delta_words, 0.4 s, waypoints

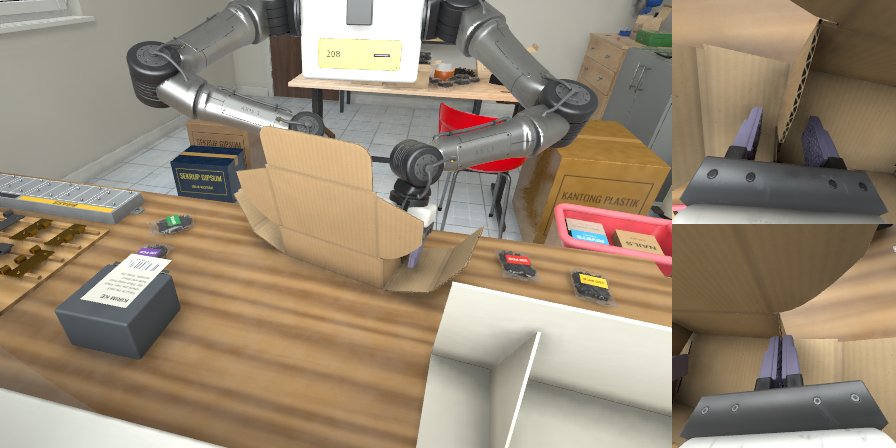R -91 399 666, -17 65 -74, -96 4 26, 2. L 120 444 591, -11 97 -22, -88 1 48, 50. Base. Camera 480, 0 54 84, 100 -1 0

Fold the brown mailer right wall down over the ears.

R right 12 down 8 away 5 tipnear 4 cw 9 tipleft 4 close 2 L right 1 down 4 away 2 tipaway 0
